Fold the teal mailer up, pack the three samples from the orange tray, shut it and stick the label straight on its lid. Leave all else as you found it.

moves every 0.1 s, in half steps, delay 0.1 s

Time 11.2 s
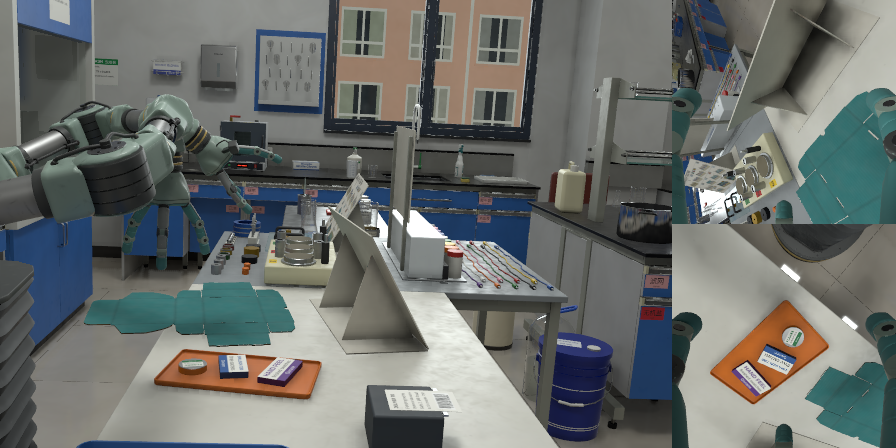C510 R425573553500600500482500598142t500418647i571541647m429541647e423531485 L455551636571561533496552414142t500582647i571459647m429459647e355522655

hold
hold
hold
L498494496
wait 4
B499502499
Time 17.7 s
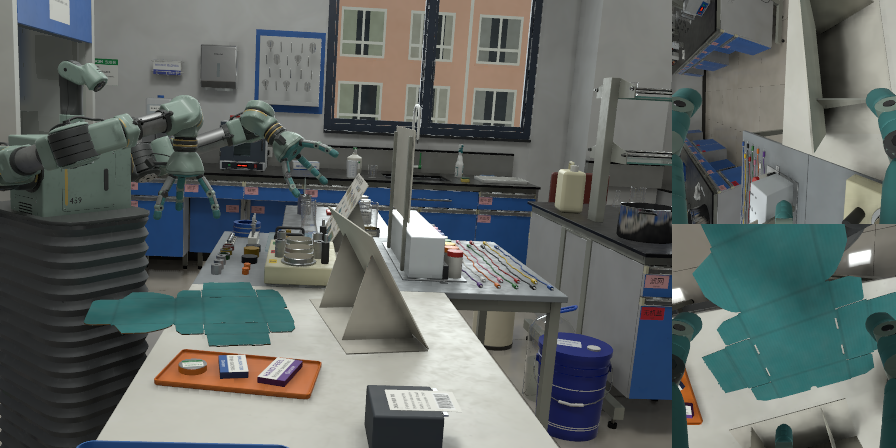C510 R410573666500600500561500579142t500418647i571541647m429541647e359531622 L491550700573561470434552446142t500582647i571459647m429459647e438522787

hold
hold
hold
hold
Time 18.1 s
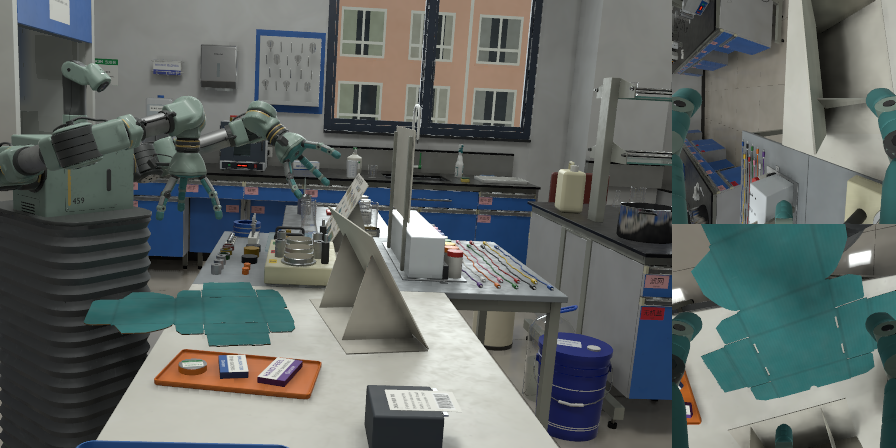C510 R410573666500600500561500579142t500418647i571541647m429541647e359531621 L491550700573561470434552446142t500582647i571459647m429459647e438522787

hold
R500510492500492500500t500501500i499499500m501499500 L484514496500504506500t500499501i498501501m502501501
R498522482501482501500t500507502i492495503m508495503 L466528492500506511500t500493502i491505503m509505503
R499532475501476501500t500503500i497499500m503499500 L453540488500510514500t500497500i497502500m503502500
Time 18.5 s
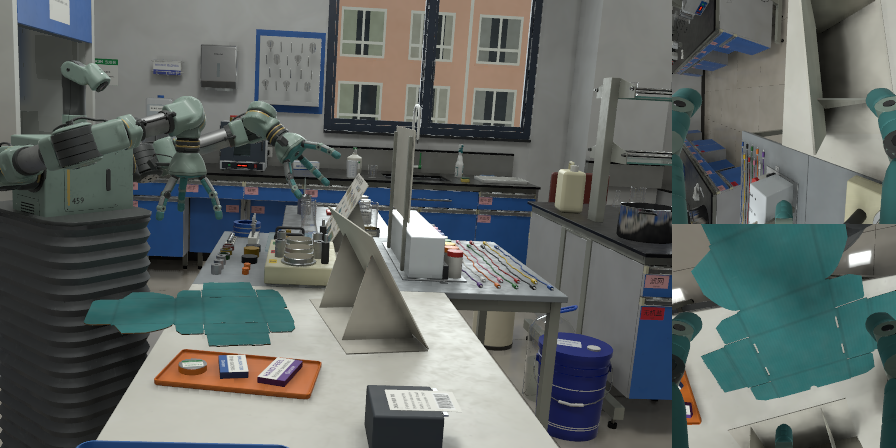C510 R411574666499600500559500581142t500419647i570540647m430540647e359532621 L490552700572563469433551446142t500582647i570459647m430459647e439523787

R501534473503474500500t500504501i495497502m505497502 L452544487502510516500t500497499i497502499m503502499
R502534474503474500500t500511502i485492503m515492503 L453546488502510516500t500499498i500500498m500500498
R502536474503474500500t500503499i499499499m501499499 L455546490502510516500t500497499i498501499m502501499
R502536472501474501500 L455546490500510517500t500496500i497502500m503502500
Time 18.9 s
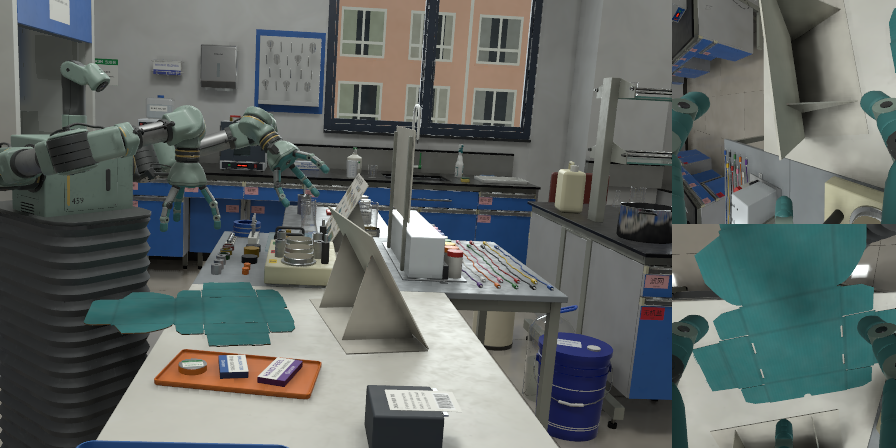C510 R411579662499600501547499588132t500425648i563537649m437537649e358535619 L483559698565568466426545450136t500577647i566462647m434462647e439525788

R502534472501476501500t500498498i505503497m495503497 L455546490500510517500t500495500i496502500m504502500
R501534473501476501500t500502499i501500498m499500498 L453546488500510517500t500496500i496502500m504502500
R502536474503474500500t500505500i498499499m502499499 L455546490502510516500t500497500i496502500m504502500
R502534474503474500500t500506499i497498499m503498499 L453546488502510516500t500497500i496502500m504502500
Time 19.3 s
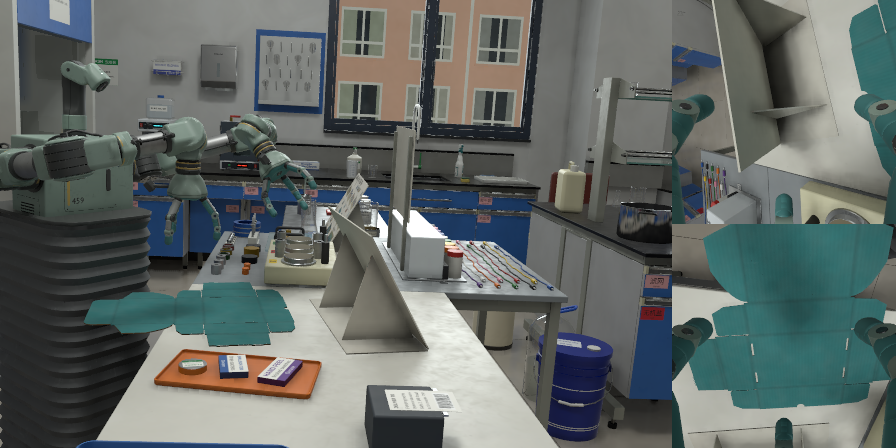C510 R412586657497600502534499594129t500428647i563536647m437536647e356538616 L476568696556574463419538455126t500572647i561464647m439464647e440528788

R504534473503474500500t500505500i496498500m504498500 L455544490500510517500t500496500i496502500m504502500
R502534474503476500500t500502500i496498500m504498500 L456544488500512517500t500497500i496502500m504502500
R502536474503474500500t500505500i496498500m504498500 L460544487500512517500t500494500i496502500m504502500
R501536473503474500500t500501500i496498500m504498500 L462546485502512516500t500497500i496502500m504502500
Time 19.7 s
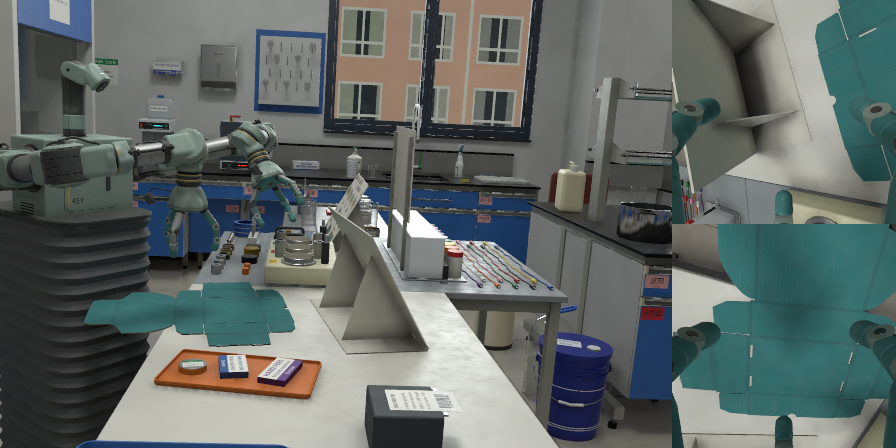C510 R413593652497600504517497599118t500433647i558534647m442534647e355543614 L467577693544580460413529461116t500567647i557467647m443467647e441533787

R502534472503474500500t500505500i496498500m504498500 L461544482500510514500t500494500i496503500m504502500
R501534473503476500500t500501500i496497500m504497500 L461544482499510516500t500498500i496503500m504503500
R502534474503476500500t500506500i496497500m504497500 L463544481500510517500t500494500i496503500m504503500
R502534474503476500500t500507500i496497500m504497500 L463546484500510517500t500498500i496502500m504503500
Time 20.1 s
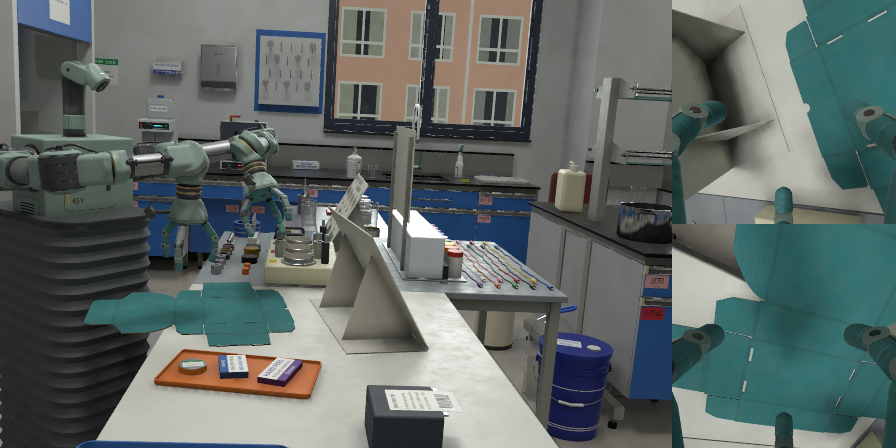C510 R414600647495600505501495600108t500438646i554531647m446531647e354546612 L461586690534584457408520467105t500562647i552470647m448470647e443537786

R502534474503474500500t500506500i495498500m505498500 L463548484502510516500t500494500i496502500m504502500
R502536474503474500500t500507500i495498500m505498500 L462546485499510516500t500498500i496502500m504502500
R502536474503474500500t500503500i495498500m505498500 L459546485499510516500t500494500i496502500m504502500
R502534474503474500500t500506500i496497500m504497500 L457548487499512516500t500498500i496502500m504502500
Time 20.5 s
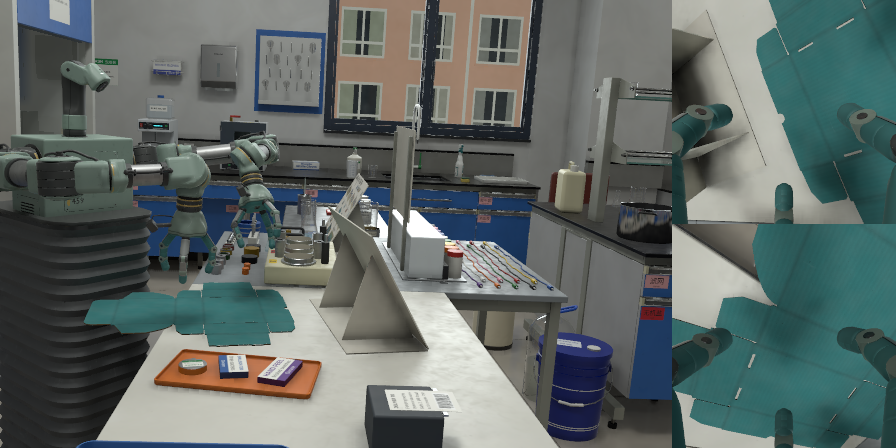C510 R415606643494600506486493599095t500445646i549528647m451528647e354549612 L455595687523587456405511472095t500557647i548472647m452472647e444541784

R501534473503474500500t500503500i496497500m504497500 L457548487500512517500t500493500i496502500m504503500
R501534473503474500500t500506500i496497500m504497500 L457548487500512517500t500492500i496503500m504503500
R501534473504476498500i496498500m504498500 L454548487500510517500t500494500i496503500m504503500
R504534473504476498500t500504500i495498500m505498500 L453550488500510514500t500496500i496503500m504502500
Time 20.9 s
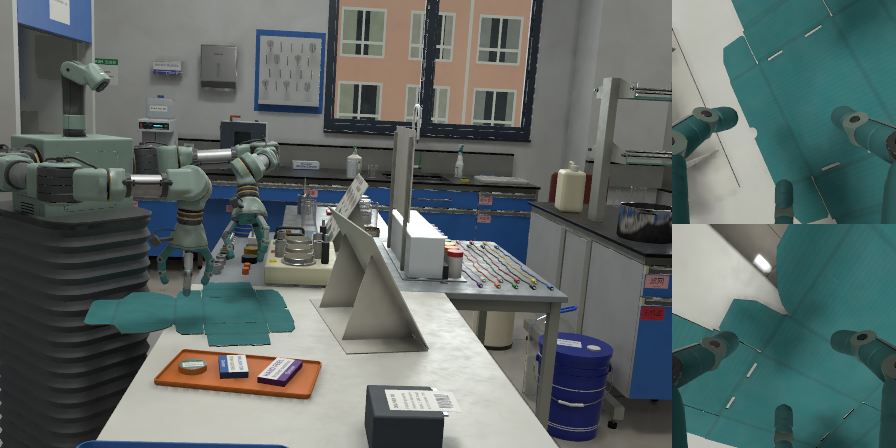C510 R416613639493599507470491595085t500451646i544525647m456525647e353552611 L448603685511588454402501479083t500549647i543475647m457475647e445547781

R502534474504476498500t500505500i495498500m504498500 L452548490500510514500t500495500i496502500m504502500
R502536474504474498500t500505499i496498500m504497500 L452548490499510516500t500495499i496502499m504502499e504526484
R502534474504474498500t500505497i496497498m504497498 L450548491500510517500t500495498i496502498m504502498e504526482
R501534473503474500500t500505495i496497497m504497497 L449548493499510516500t500495495i496502496m504502496
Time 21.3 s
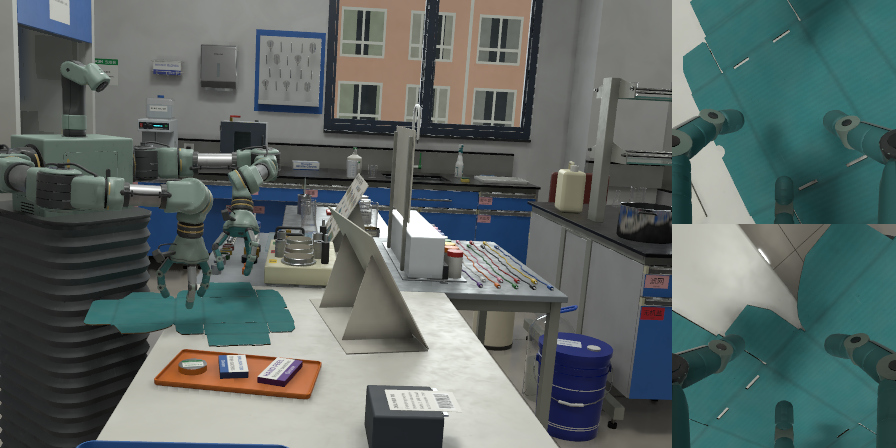C510 R417618635492599509458489590075t500456646i540523647m460523647e353555611 L441611683502589454401494484074t500545646i540477647m460477647e446550780

R502534474501474499500t500505494i495497494m505497494 L449548493499510516500t500495494i495503494m505503494
R502536474504474498500t500505494i496498494m505498494 L446548493499510516500t500496494i496502494m504502494
R502534474504476498500t500505494i496498494m504498494 L445546494500512517500t500495494i496502494m504502494
R504534473504476498500i496498494m504498494 L443544495499512516500i496502494m504502494
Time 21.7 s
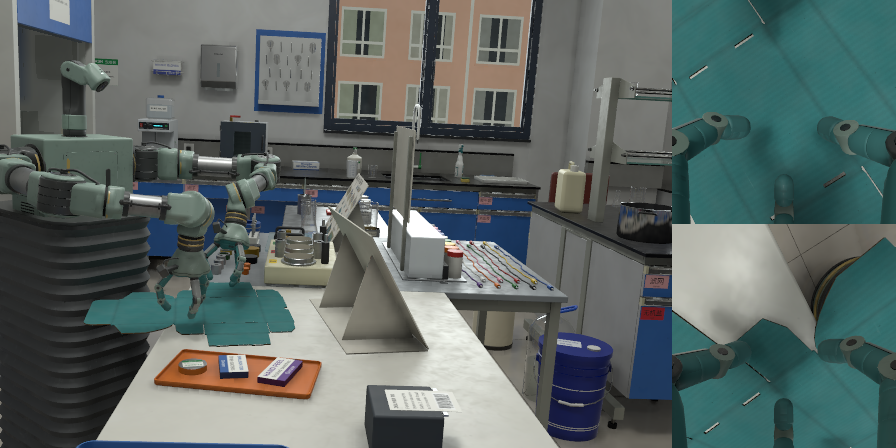C510 R418625630491599509445487582061t500462640i534519641m466519641e354558612 L432620682490588454402484490061t500538640i533481641m467481641e446556778

R501532476503476497500i497498495m503498495 L448540497500510514500t500497497
R500522483m502499497 L462528499499506510500
R497510492501492499500t500501501i498499500m502499500 Lt500498500i497502499m503502499
Rt500504501i492495497m508495497 Lt500496501i492505496m508505496
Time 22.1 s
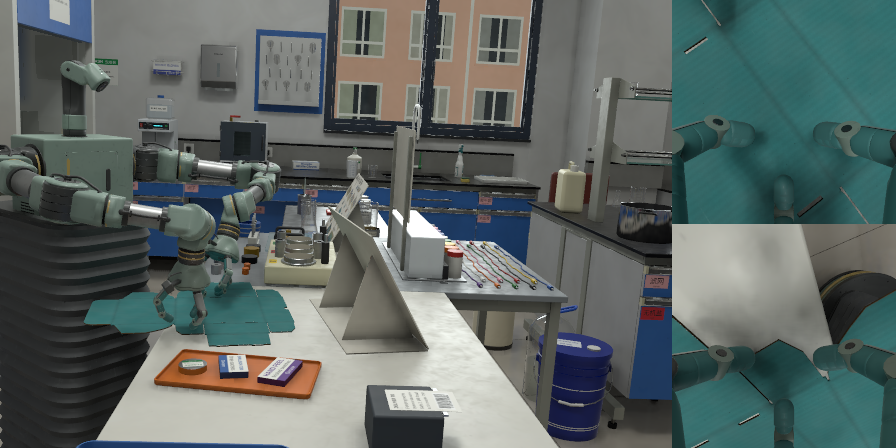C510 R419631626491599511434486574052t500466636i530517635m471517635e355561613 L423628681480587455403476496052t500534636i529483635m471483635e446561775

Rt500500499i499500500m500500499 Lt500500499i501500500m499500500
Ri501501500m499501500 L497498500i502499501m498499501
Rt500498498
hold
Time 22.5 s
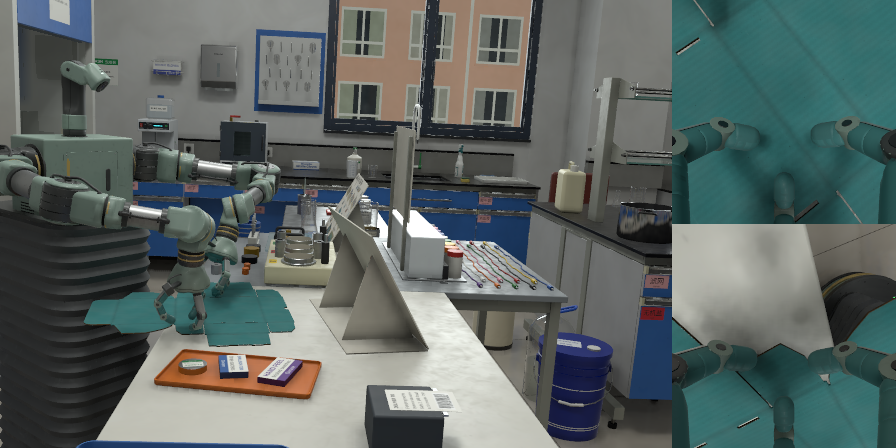C510 R419631626490599511433486573048t500467636i527516634m473516634e355561613 L422628681479586454403475496048t500533635i527484634m473484634e446562776

hold
R494494500i501500500m499500500 L497498500
hold
hold
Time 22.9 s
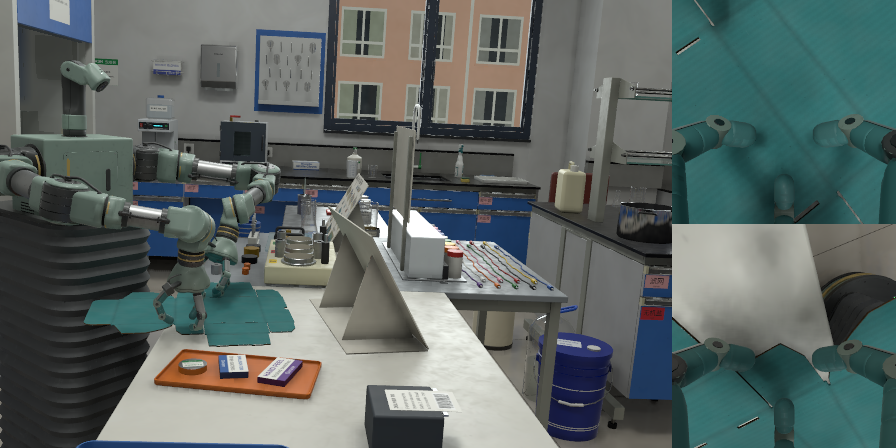C510 R419631626490599511433486573051t500466635i529517635m471517635e355561613 L422628681479586454403475496051t500534635i529483635m471483635e446562776

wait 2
L496502499
L493506499
L493512499501502499500
L494514500
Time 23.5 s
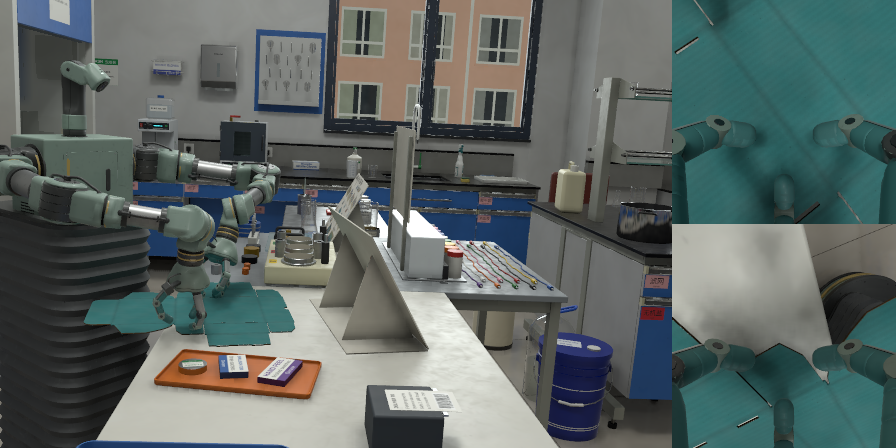C510 R419631625490599511433486573052t500466635i529517635m471517635e355561613 L422629681479586454403475496051t500534635i529483635m471483635e446562775

L497514500
L497514500500500500500
L499514499
L496518499
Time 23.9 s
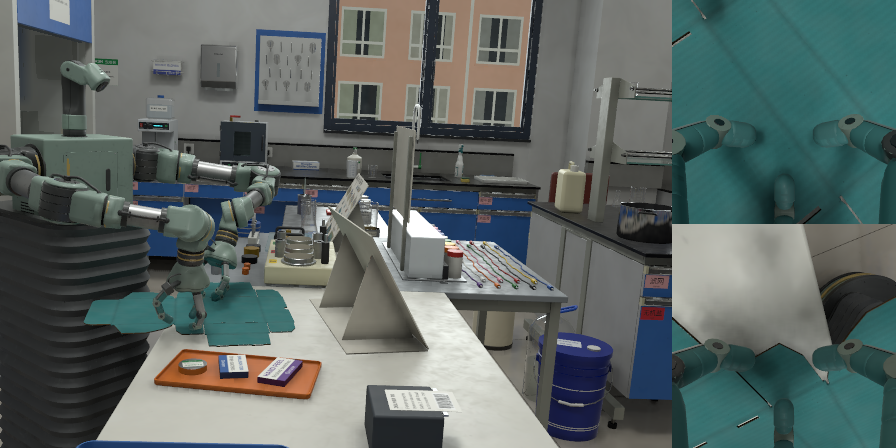C510 R419631626491599511433486573052t500466635i529517635m471517635e355561613 L422631681479587455403475497050t500534635i529483635m471484635e446563775

Lm498498501
hold
Lm496496502
Lm496496503
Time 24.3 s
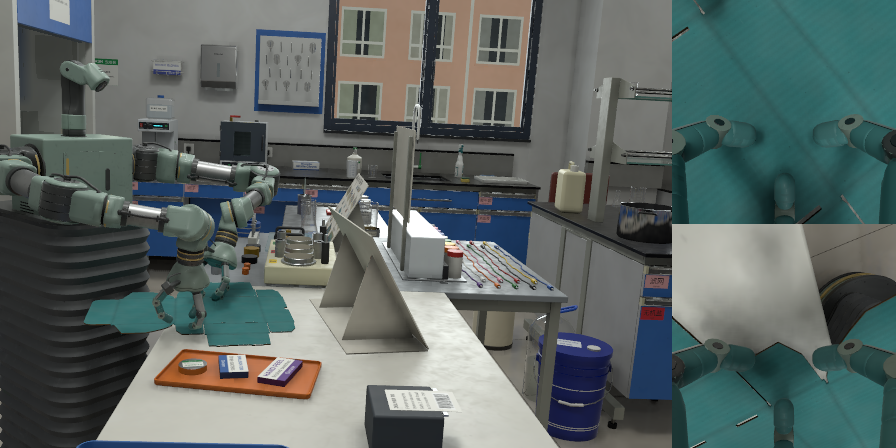C510 R419631626491599511433486573052t500466635i529517635m471517635e355561613 L422632681480588456403476496049t500534635i529483635m473486633e446563774

Lm495495503
L496514499
L496518499m495495504
L496520499m495494504
L496522499
L496524499m494493505
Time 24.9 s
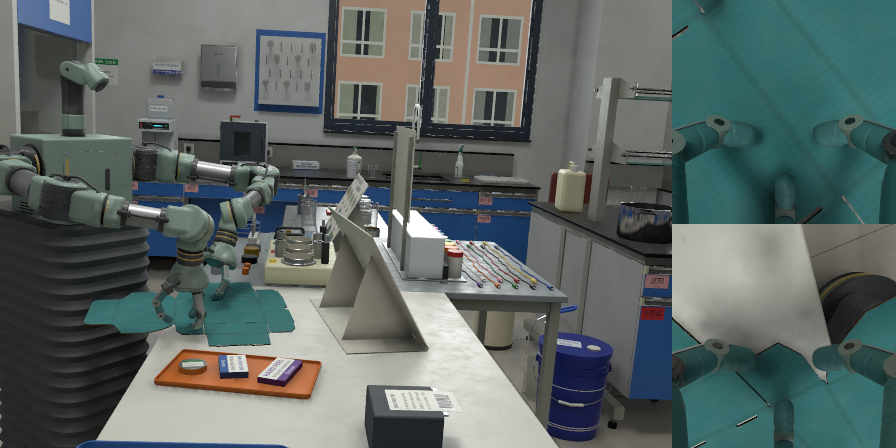C510 R419631626491599511433486573052t500466635i529517635m471517635e355561613 L422632681481588457403477496049t500534635i529483635m473486633e446563773

hold
L494524497m493492505
Lm492491505
hold
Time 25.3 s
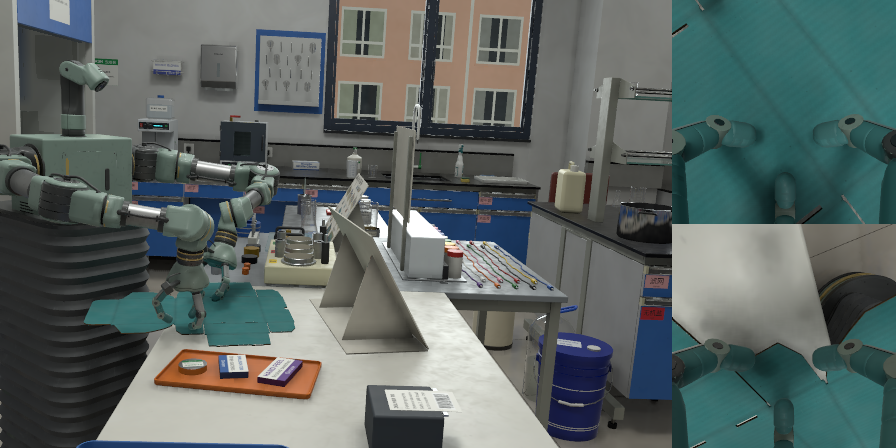C510 R419631626491599511433486573052t500466635i529517635m471517635e355561613 L422632681481589458403477496049t500534635i529483635m473486634e446563773

Lm492490505
Lm491490505
Lm491489505
hold
Lm491489505
R499500499 Lm491488505
R500512500 Lm490488505
R500526500
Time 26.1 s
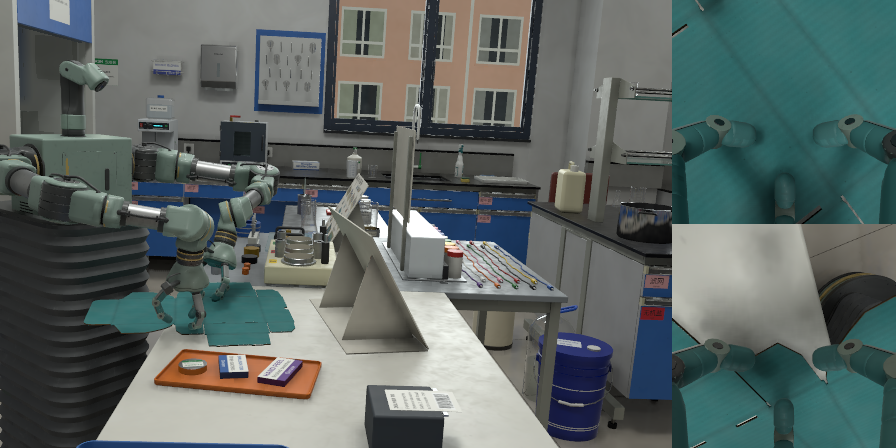C510 R419631626491599511433486573052t500466635i529517635m471517635e355561614 L422632681481589458403477495050t500534635i529483635m472485635e446563773

R500530503 Lm490488505
R499524501
R500512503 Lm490487505
R499504504
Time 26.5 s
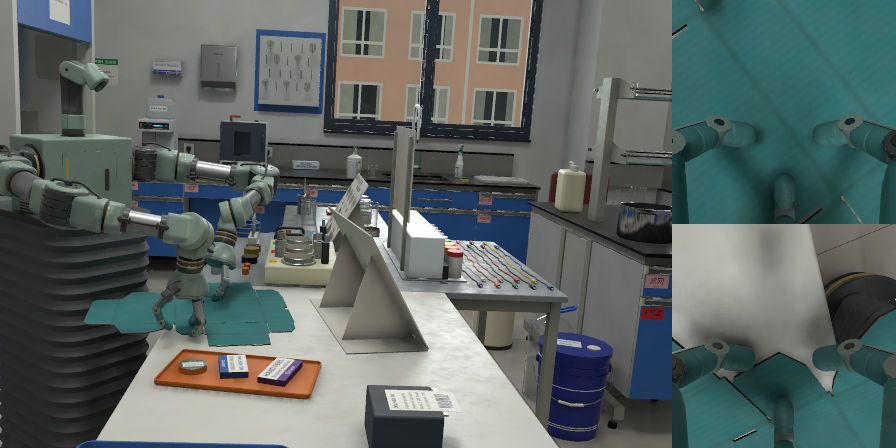C510 R419636626491599511433486573052t500466635i529517635m471517635e355564614 L422632681481589458403477495050t500534635i529483635m472485635e446563773

Lm489487505
Lm489487505
Lm489486505
hold
Rt500500501
Lm488486505
hold
R499502501
R500504503 Lm488486505
R502504504 Lm488485505
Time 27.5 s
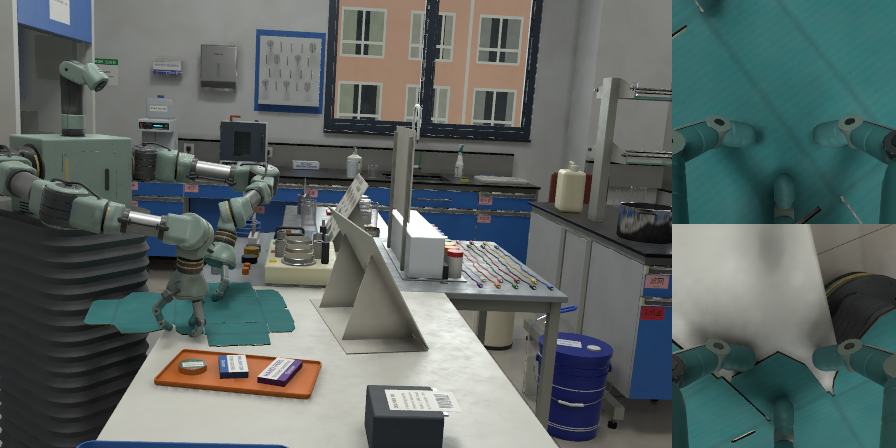C510 R418636626491599511433486573052t500466635i529517635m471517635e355564614 L422632681481589458403477495050t500534635i529483635m472484635e446563773

R502504507
hold
Lm487485505
R499504504
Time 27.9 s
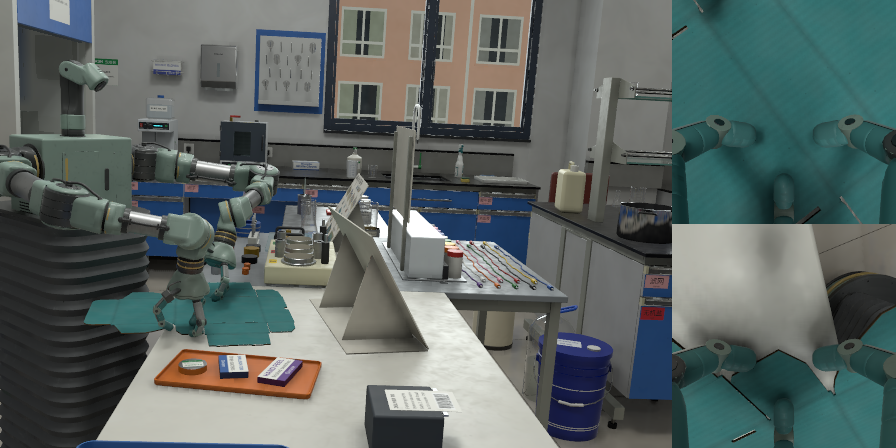C510 R419636627491599510433486573051t500467635i529517635m471517635e355564615 L422632681481589458403477495050t500534635i529483635m472484635e446563773

R497504506
Rt500499501
hold
hold
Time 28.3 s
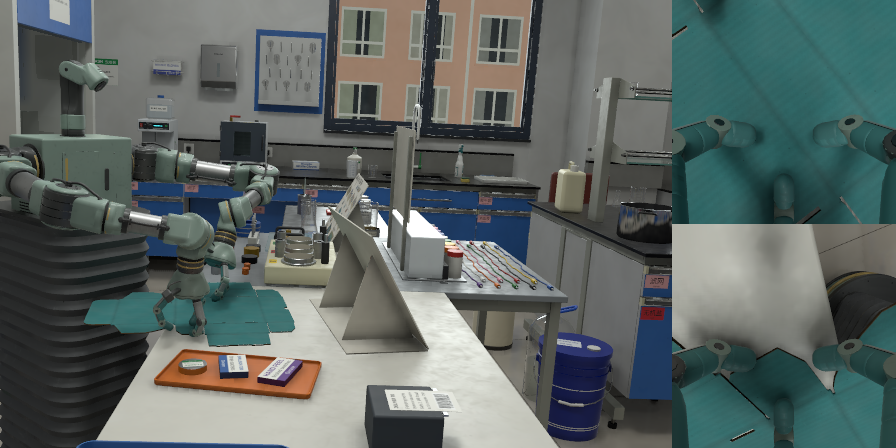C510 R419636628491599510433486573051t500467634i529517635m471517635e355564614 L422632681481589458403477495050t500534635i529483635m472484635e446563773

Rt500498501
R499502504
Lm486485505
R499502504
R499502504
R500504506t500499502
R500504506
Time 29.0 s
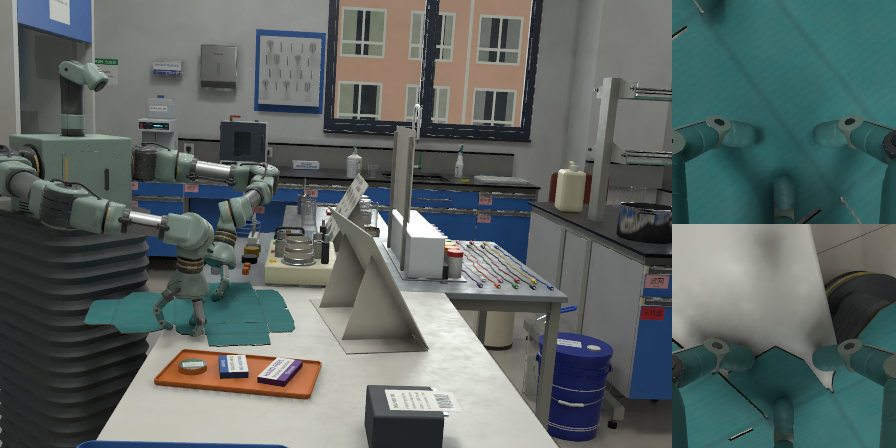C510 R418636628491599510433487573052t500465635i529517635m471517635e355564614 L422632681481589458403477495051t500534635i529483635m471483635e446563773

L497524500
R499504507
Rt500500501
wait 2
R500500506t500501501 Lm487485506
R500498506
R499492507
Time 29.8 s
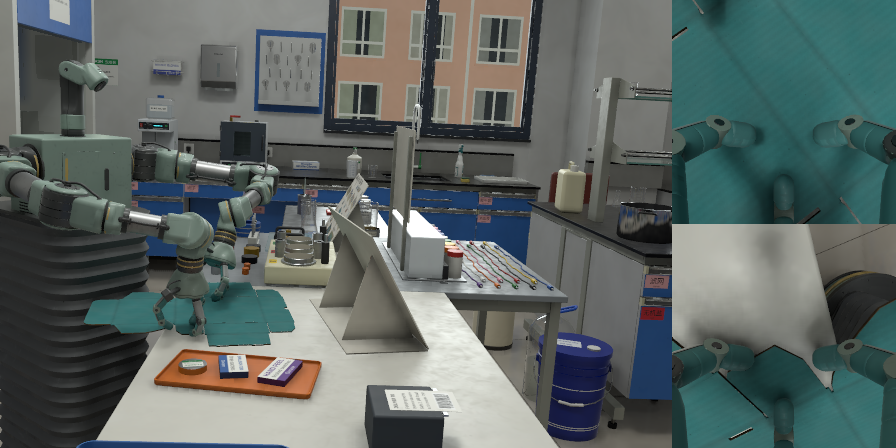C510 R418636628491599510434487574052t500465635i529517635m471517635e355564614 L422632681481589457403477496051t500534635i529483635m471483635e446563773

R499490507t500502500
R499484507
R500482506
R500478508t500504498
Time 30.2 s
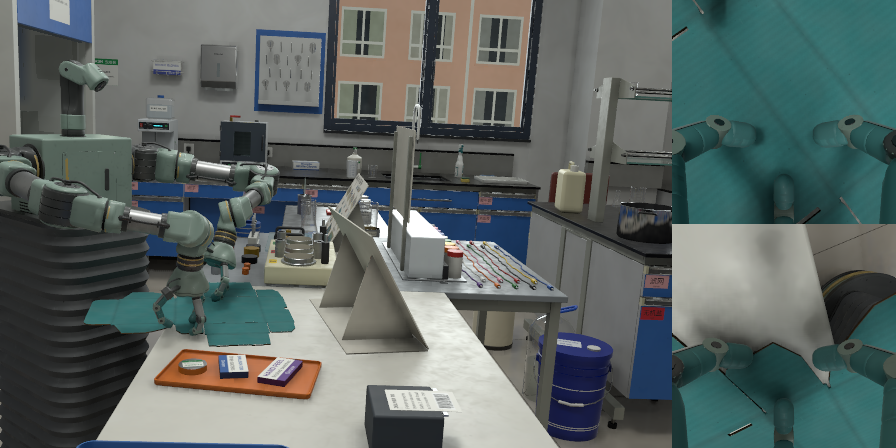C510 R418634629491599510434486573053t500464637i529517635m471517635e355563614 L422632681481589457403477496051t500534635i529483635m471483635e446563773

R500476511t500505498
R499474513
R498472517t500506498
R496470521t500506497
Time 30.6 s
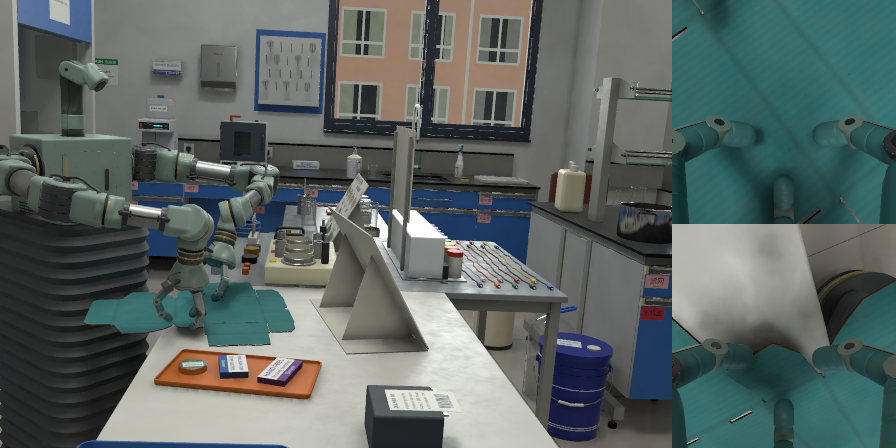C510 R418630629491599510434486574053t500464636i529517635m471517635e355560613 L422632681481588457403477496051t500534635i529483635m471483635e446563773

R496470524
R495470531501498501500t500507497
R495472528t500507497
R499480507506498503500
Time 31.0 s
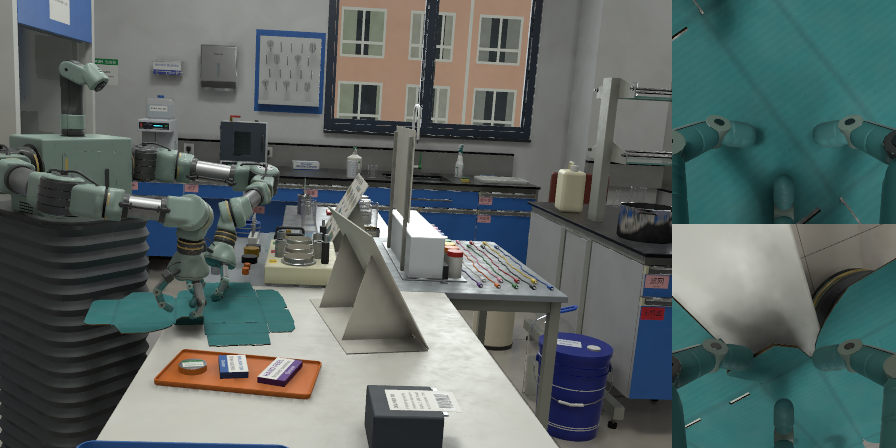C510 R418624632491599510434487574052t500465635i529517635m471517635e354557613 L422632681481589457403477496051t500534635i529483635m471483635e446563773

R505494477510498504500
R509524459514498505500
R509548459516498504500t500498502
R504566476514500503500t500496502 Lm486485506
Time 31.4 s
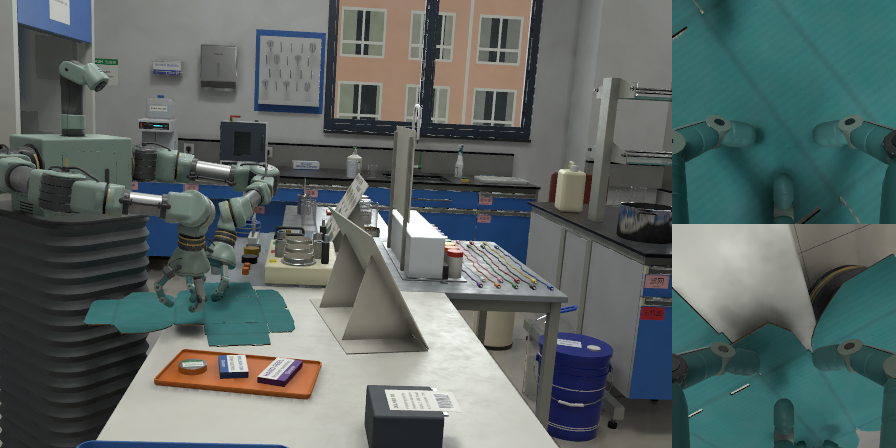C510 R418625629489598515433481572048t500471632i529517635m471517635e356559614 L422632681481588457403477496051t500534635i529483635m472483635e446563773

R500562494t500496502
R496544516
R491522533497500500500
R489504537490500499500 Lm485485505
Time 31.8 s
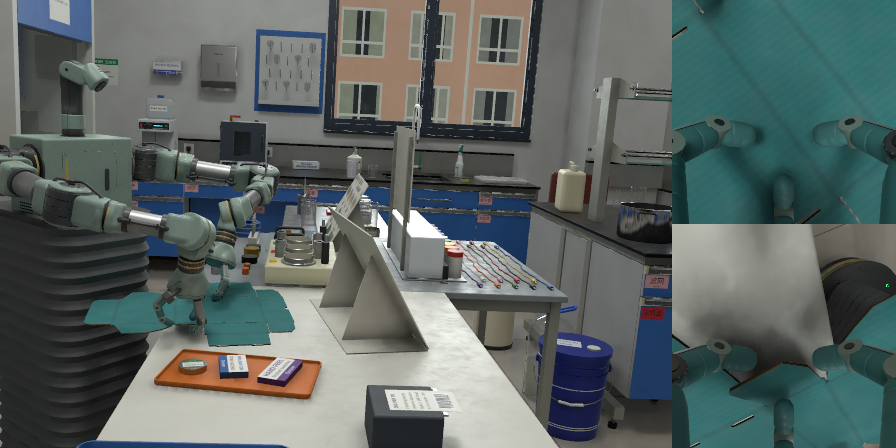C510 R418635629488597520434477571051t500467635i529517635m471517635e356565615 L422632681481588457403477496051t500534635i529483635m472483635e446563773

R488494536486498500500
R485474533486500497500
R481456537487500496500
R475450546
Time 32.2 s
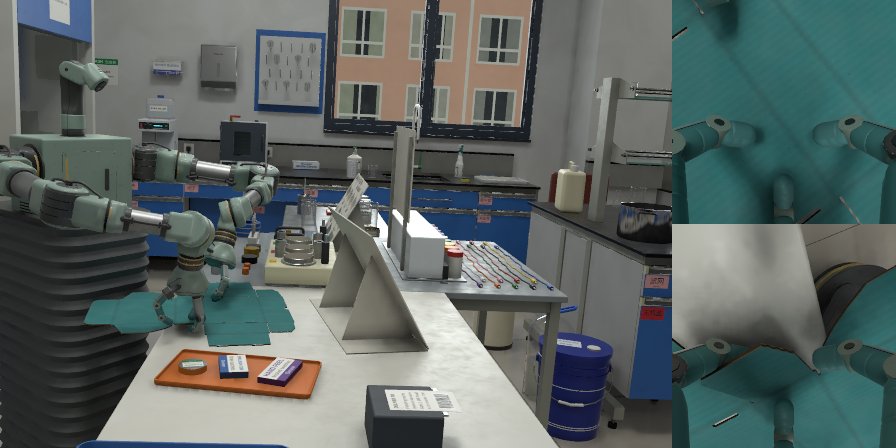C510 R417634634488598514433482572051t500466635i529517635m471517635e355563614 L422632681481588457403477496051t500534635i529483635m471483635e446563773

R473460557499500499500
R474474567504500501500
R477490573509500503500
R480510570514500503500
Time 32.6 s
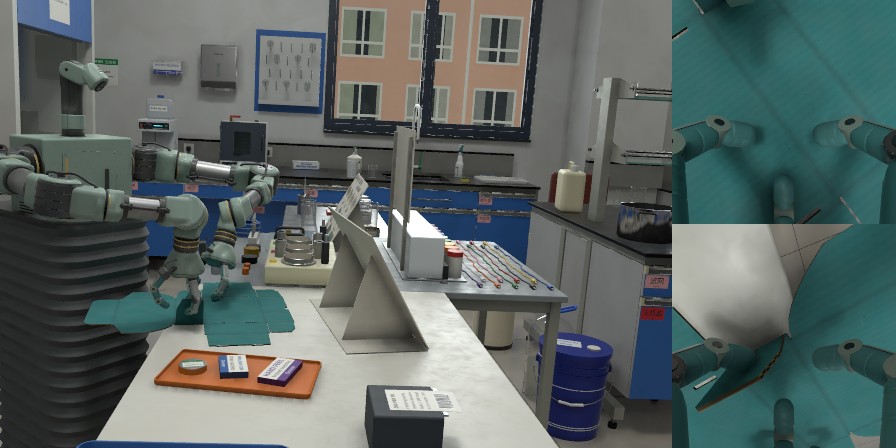C510 R412626645490599511433485573052t500465635i529517635m471517635e353559612 L422632681481588457403477496051t500534635i529483635m471483635e446563773

R484526565517500502500t500501499
R488536550516500504500
R492536534513500504500t500501499
R498526517
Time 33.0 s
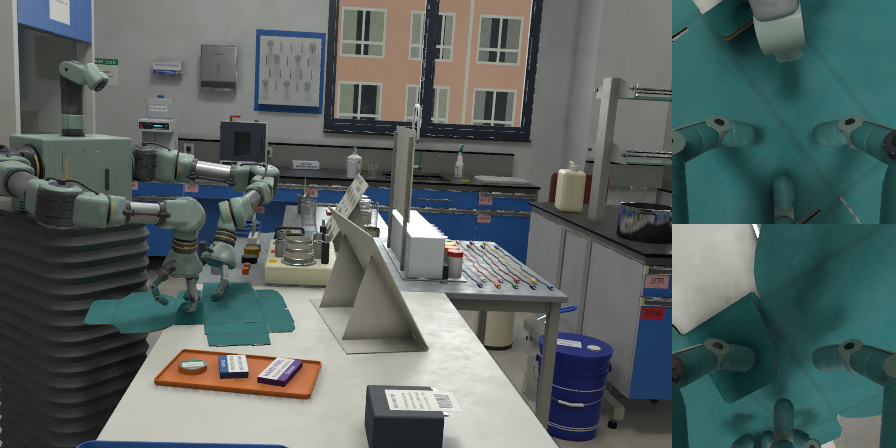C510 R409630655489598519433478571052t500466634i529517635m471517635e353564612 L422632681481588457403477496051t500534635i529483635m471483635e446563773

R499508504
R504468484496500499500
R506430465489500497500t500499501
R510396455484500496500
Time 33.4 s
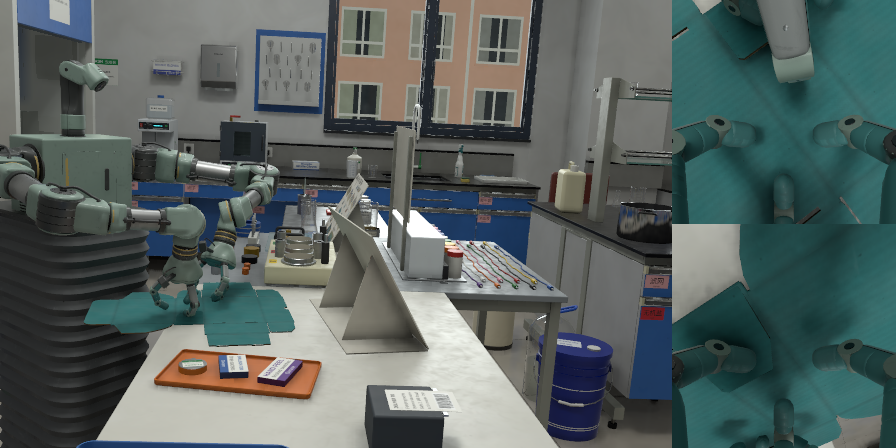C510 R409630655488597521434477571051t500467634i529517635m471517635e353563612 L422632681481588457403477496051t500534635i529483635m471483635e446563773

R509390456486500497500
R505418472
hold
hold
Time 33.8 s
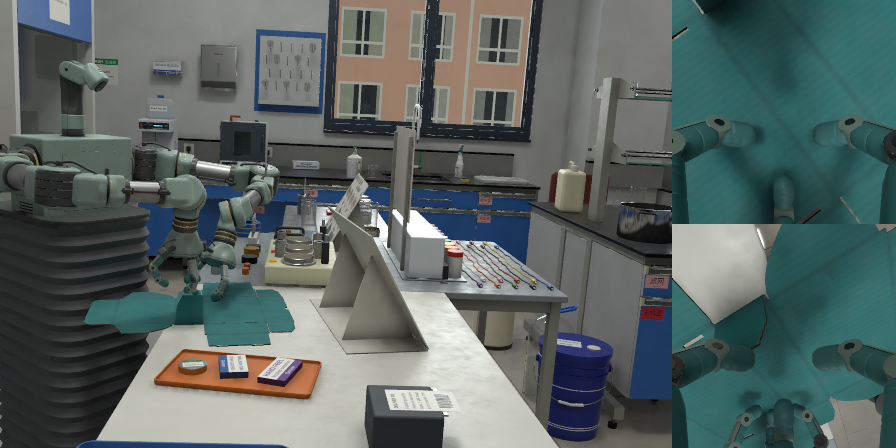C510 R411614649490599513433483573052t500466634i529517635m471517635e353551611 L422632681481588457403477496051t500534635i529483635m471483635e446563773

hold
hold
hold
hold
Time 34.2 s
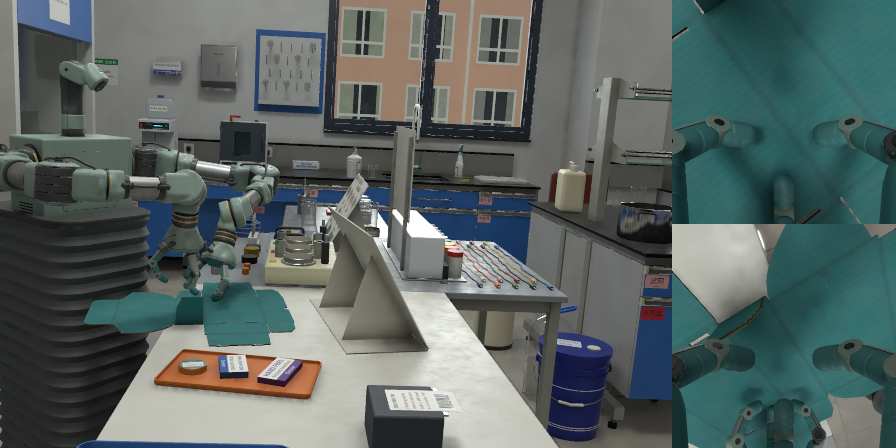C510 R411613648490599513433483573052t500466634i529517635m471517635e353551611 L422632681481588457403477496051t500534635i529483635m471483635e446563773

R501500499
R504500498
Lm485485504
hold
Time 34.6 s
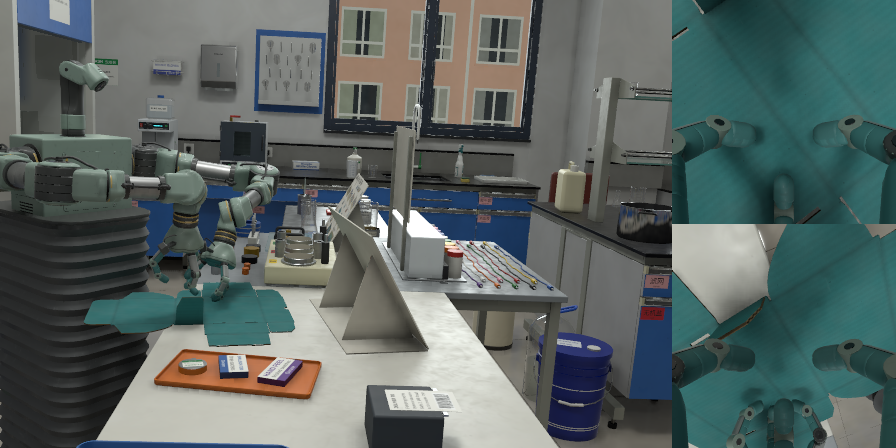C510 R411613648490599513433483573052t500466634i529517635m471517635e353551611 L422632681481588457403477496051t500534635i529483635m471483635e446563773

hold
R509510511513474493500 L499518501497500503500
R519518524524450487500e504534504 L497512503500500503500
R528528535531434480500 L497506503502502504500m485486505
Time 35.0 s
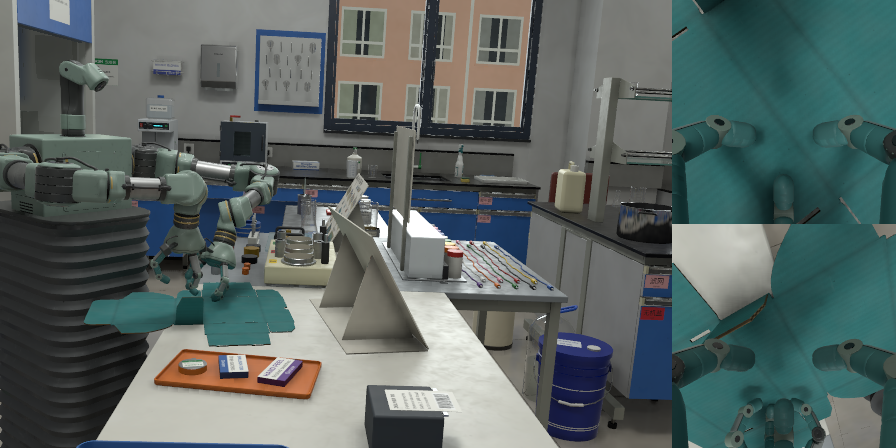C510 R412614649490598516428482567052t500466634i529517635m471517635e353551612 L422632680481589458403477495051t500534635i529483635m471483635e446563772

R532528539532430475500 L500498511503502503500
R531528543532430472500 L516490541510500501500
R531528543532432470500 L537484574518496498500m487489504
R529530542532432467500 L558484584527494498500m490493502
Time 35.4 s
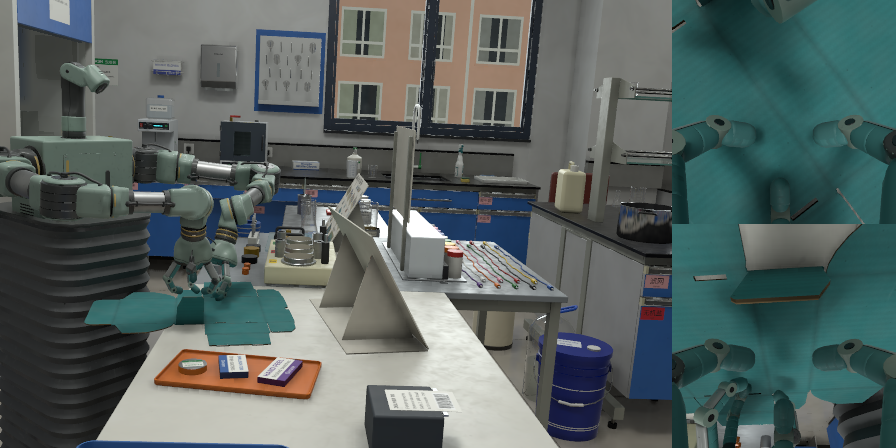C510 R418620656494595532405484528052t500466634i529517635m471517635e355559613 L423631684481591463403477494057t500534635i529483635m466475638e446562772

R529530542529434464500 L573486565532492498500m495497501
R529530542529434461500 L591494521532492498500m504505498
R531530540529436458500 L604504481534494496500m510511496
R529532536529438456500 L617510462530494495500m511511496
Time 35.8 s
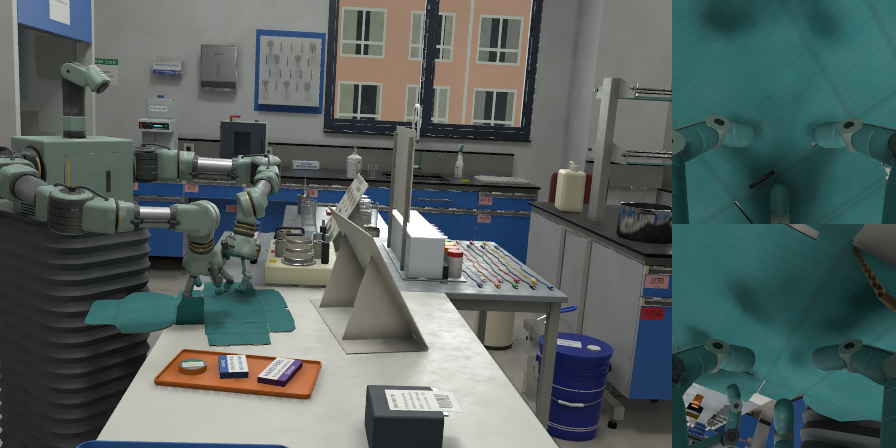C510 R424626665497587549402507482052t500466634i529517635m471517635e358569618 L440630693483597481403480485059t500534635i529483635m462475638e447555772

R528530535526444456500 L622510459525496494500
R517518525518462467500 L627510466520496494500m504504498
R506506517 L624508466515496495500
L608510460514496497500
